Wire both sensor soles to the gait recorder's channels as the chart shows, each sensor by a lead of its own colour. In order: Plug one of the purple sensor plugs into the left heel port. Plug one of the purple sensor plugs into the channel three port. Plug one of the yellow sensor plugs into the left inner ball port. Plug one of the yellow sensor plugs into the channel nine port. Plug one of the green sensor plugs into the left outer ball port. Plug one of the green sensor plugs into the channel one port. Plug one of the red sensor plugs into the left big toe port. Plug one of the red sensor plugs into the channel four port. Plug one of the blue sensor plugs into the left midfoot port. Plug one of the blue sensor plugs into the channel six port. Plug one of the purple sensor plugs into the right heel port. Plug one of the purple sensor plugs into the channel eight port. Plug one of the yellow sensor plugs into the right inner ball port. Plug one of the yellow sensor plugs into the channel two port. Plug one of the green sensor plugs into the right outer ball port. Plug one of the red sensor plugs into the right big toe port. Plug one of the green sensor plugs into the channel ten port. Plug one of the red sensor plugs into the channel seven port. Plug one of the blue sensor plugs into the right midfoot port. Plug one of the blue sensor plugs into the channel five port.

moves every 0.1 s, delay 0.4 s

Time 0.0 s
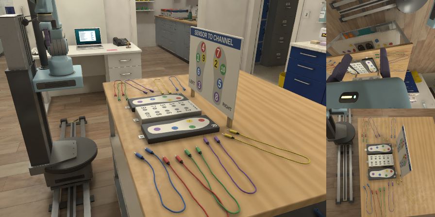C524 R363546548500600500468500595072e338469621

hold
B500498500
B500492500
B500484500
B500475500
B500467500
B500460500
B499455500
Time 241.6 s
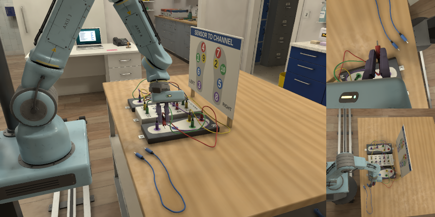C524 R499588429509587452402500482011e452477432

R493500550519501503500
R493500550519501504500
R492501551519501504500
R493501550519501503500
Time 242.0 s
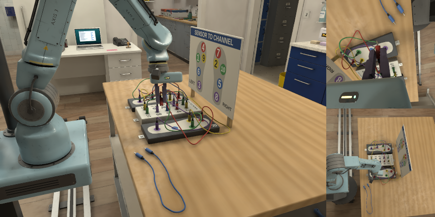C524 R497579444505597475401500483011e444473427

R493500550519501503500
R493502550519500503500
R492506549519500503500
R494516543519501503500
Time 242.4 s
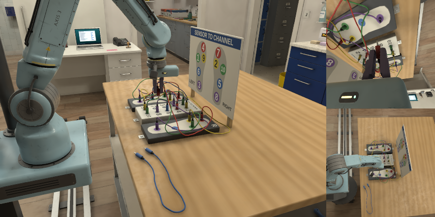C524 R493578468499600505401500484011e446474427

R495527535519501503500
R497534523518501504500
R499533511515501503500
R499529504510501502500
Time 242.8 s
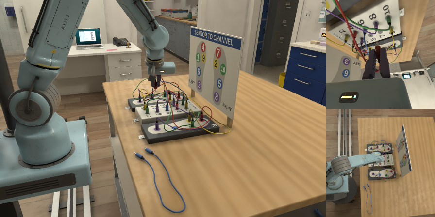C524 R490579489495595532401500484011e453477427

R499523502505500501500
R498514501502500500500
hold
hold
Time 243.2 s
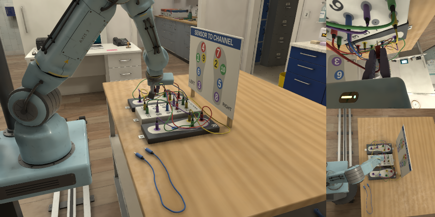C524 R489592499492584554401500485011e474489421

hold
R500507500
R500513500
R500513500
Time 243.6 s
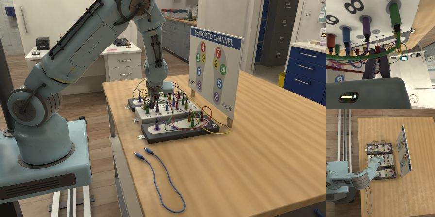C524 R489598500492581558401500485011e481496418

R500509500
R500507500
R500507500
R500508500
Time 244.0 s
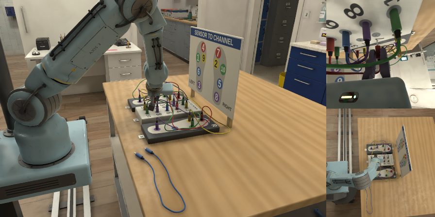C524 R489601500491581558401500485011e483498418

R500511500
R500512500
R500512500
hold
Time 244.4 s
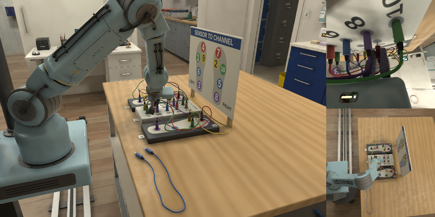C524 R489605500492581558401500485011e486501419

hold
R500504500
R500500500
hold
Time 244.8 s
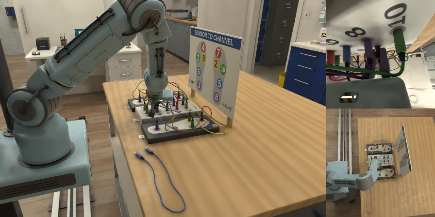C524 R489607500492581559401501485011e488504418

hold
R500499500500500500512
hold
R500500500
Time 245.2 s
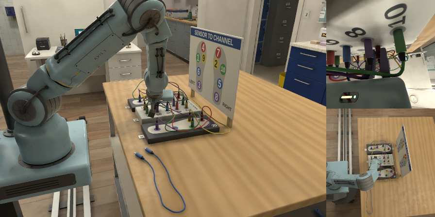C524 R489607500491581558401500485011e487503418

hold
R500499500
R498491499
R497481497
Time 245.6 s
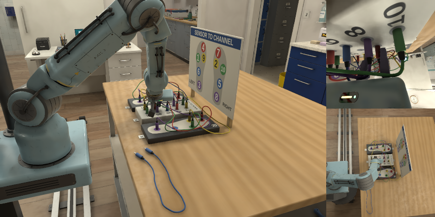C524 R489607500491581558401500485023e487503419

R497470497
R499463499
R500457501
R501455500e464470496
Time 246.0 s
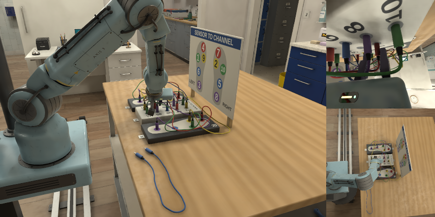C524 R488606500491581558401500485023e486502418

R500459500
R501467501
R501481500
R500494500
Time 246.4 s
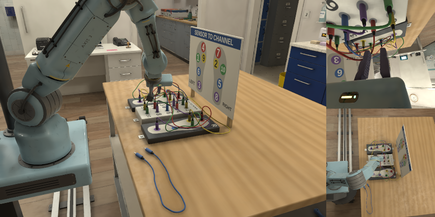C524 R488588499492581558401500485023e475490416

hold
hold
R502501491497507500500
R504502481493515500500
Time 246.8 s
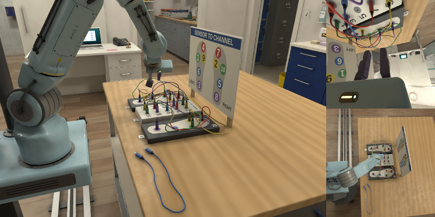C524 R488576499492581558401500485023e464482415

R504502477492518500500
R504502478492517500500
R504502477491517501500
R503501478491517501500
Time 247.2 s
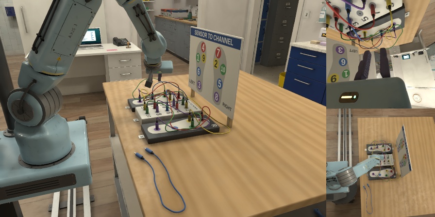C524 R489577496496583556400500493023e462481415

R504502478492518502500
R504502477492518502500
R503502477492517503500
R503502477492517503500
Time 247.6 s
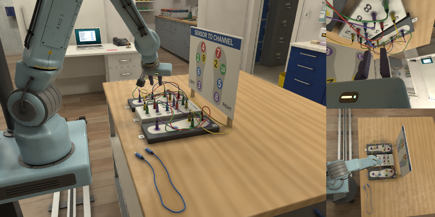C524 R490577486508589545402500519023e450475420

R503502477492518504500
R502501477492518505500
R503501477493517505500
R503502478493517505500
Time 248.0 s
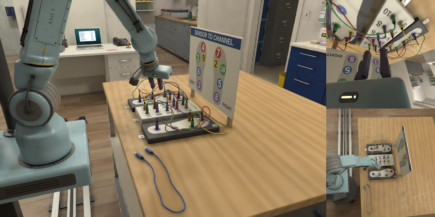C524 R492578477515594531410500544023e441471425

R502502477494517506500
R502502478494517506500
R502501477494517506500
R501501479495517507500
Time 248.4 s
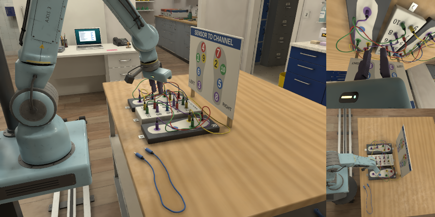C524 R493579466515597517425500567023e437471428

R502501478496518507500
R502502478496518507500
R501503479497517508500
R501505479497517508500
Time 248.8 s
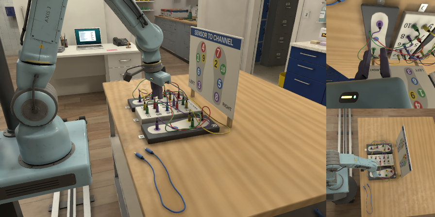C524 R494579457509599506445500584023e437471429

R501506479497517508500
R501508481498517508500
R501510482499518508500
R501512483500518508500
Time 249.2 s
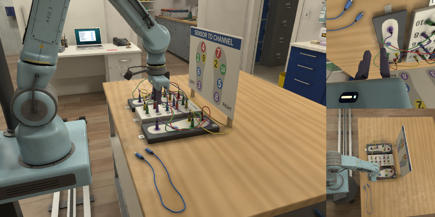C524 R494580448499600500466500594023e440472429

R500513485500517508500
R500514486500517508500
R500515488501517508500
R500517489502517508500
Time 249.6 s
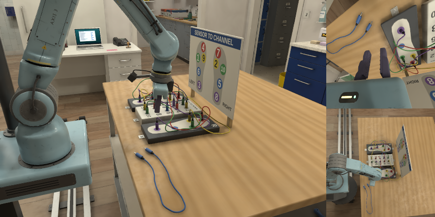C524 R495584439486599500496500600023e446474428

R500518490502517508500
R500518491502517508500
R501518492503517507500
R501518493504517507500
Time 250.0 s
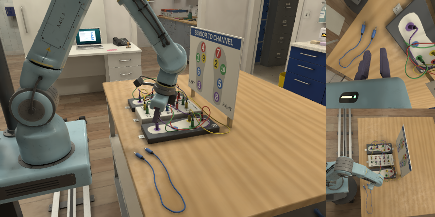C524 R495590433474596506522500598023e455478427

R500518493504517507500
R500518493505518507500
R501518492505518506500
R501516493505516505500
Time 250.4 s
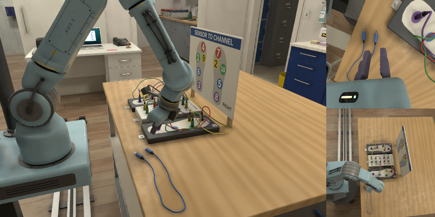C524 R495598430466593518547500588023e465483425

R500510496503510503500
hold
R500500500
hold
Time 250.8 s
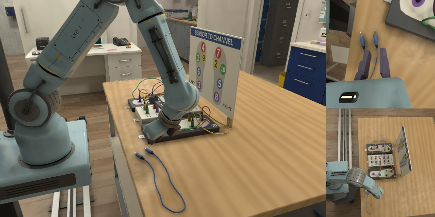C524 R495606426464587533568500573023e474490419

R500501500501500501500
R497504503506500506500
R494507505511500511500
R493509505514500513500
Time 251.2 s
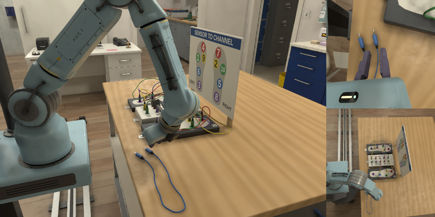C524 R495608426465586537572500569023e477492417

R492509505514500513500
R493509504514500513500
R493509504514500512500
R495510504510500509500
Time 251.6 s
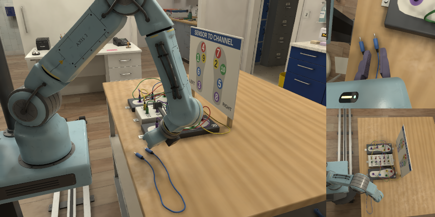C524 R494610427456577546572500569023e481496413

R496512504505500505500
R497510503502500502500
R499507500
hold
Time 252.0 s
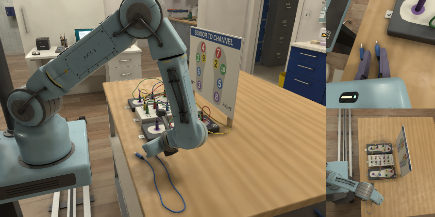C524 R491614429443557560572500569023e490508405

R500502500500500500490
R500502500500500500490
R501502500500500500490
R501502500500500499492
